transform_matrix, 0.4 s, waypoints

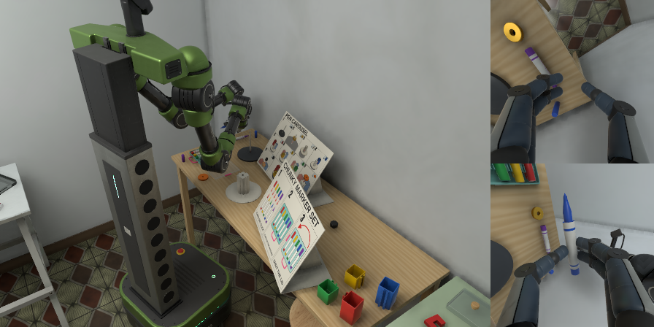R 566 83 154, 35 76 -54, 11 54 83, 10, tips 0 -14 145, 12 13 147, -12 14 146. L 689 173 81, -1 0 -100, 79 61 -1, 27, tips 0 23 146, 12 -22 147, -12 -21 147. Base. Camera -747 -1264 1169, 59 58 -56, 68 -73 -3
right matrix: -0.930 0.114 0.350 0.566 0.354 0.540 0.764 0.083 -0.102 0.834 -0.542 0.154; gripper: 0.010; thumb: 0.000 -0.014 0.145; index: 0.012 0.013 0.147; middle: -0.012 0.014 0.146
left matrix: -0.612 0.791 -0.006 0.689 0.791 0.612 -0.004 0.173 0.000 -0.008 -1.000 0.081; gripper: 0.027; thumb: 0.000 0.023 0.146; index: 0.012 -0.022 0.147; middle: -0.012 -0.021 0.147
base: 0.000 0.000 0.000

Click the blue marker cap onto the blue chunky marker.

right matrix: -0.750 0.447 0.488 0.520 0.622 0.225 0.750 0.056 0.226 0.866 -0.447 0.102; gripper: 0.000; thumb: 0.000 -0.003 0.140; index: 0.012 0.002 0.143; middle: -0.012 0.004 0.142
left matrix: -0.614 0.789 -0.005 0.727 0.789 0.614 -0.008 0.074 -0.003 -0.009 -1.000 0.081; middle: -0.012 -0.022 0.147
